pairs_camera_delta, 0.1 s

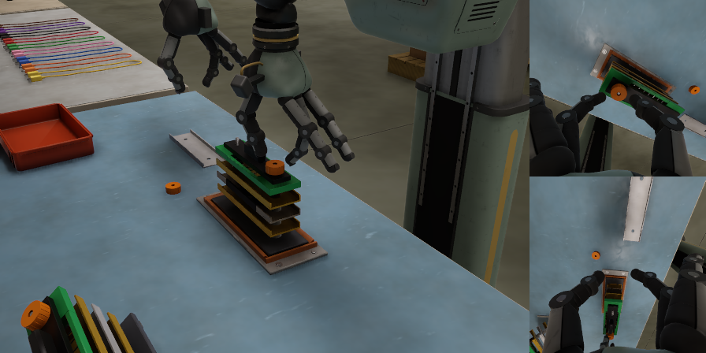R -126 -170 1031, 2 90 43, 77 -29 57, 38, tips 0 -29 145, 23 96 135, 0 27 146, -23 103 129. L 16 -38 821, 1 90 44, -82 -24 52, 34, tips 0 26 145, 23 -102 129, 0 -25 147, -23 -101 131. Base. Camera 488, -1 -90 -45

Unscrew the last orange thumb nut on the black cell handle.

R: position x=+0 y=+0 z=+0 grip=+1 thumb thumb_x=+0 thumb_y=+0 thumb_z=+0 index index_x=+0 index_y=+4 index_z=-4 middle middle_x=+0 middle_y=+1 middle_z=+0 ring ring_x=+0 ring_y=-1 ring_z=+1 | L: position x=+0 y=+0 z=+0 rotation rx=+0.4 ry=+26.0 rz=+12.8 thumb thumb_x=+0 thumb_y=+1 thumb_z=+0 index index_x=+0 index_y=+0 index_z=+0 middle middle_x=+0 middle_y=-1 middle_z=+0 ring ring_x=+0 ring_y=-2 ring_z=-2 | base forward=+0 left=+0 turn_left=+0.0
